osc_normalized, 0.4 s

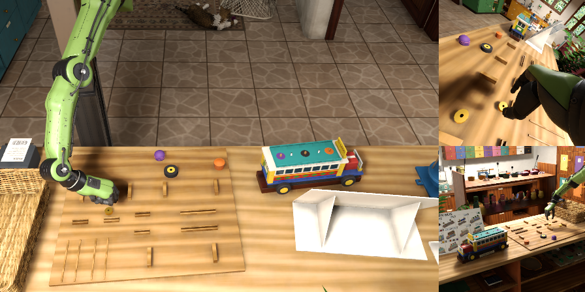R -22 -656 81, 2 8 -100, 99 -11 1, 24, tips 15 20 124, 15 74 125, 6 44 74, -10 40 66. Base. Camera 140 -1504 1172, 16 68 -72, 98 -19 4

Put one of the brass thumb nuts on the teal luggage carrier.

[0.003, -0.002, -0.102, -0.012, -0.007, 0.000, 0.50, 0.000, 0.000, 0.000, 0.000, 0.000, 0.000, 0.000, 0.000, 0.000, 0.000, 0.000, 0.000, 0.000, 0.000, 0.000]
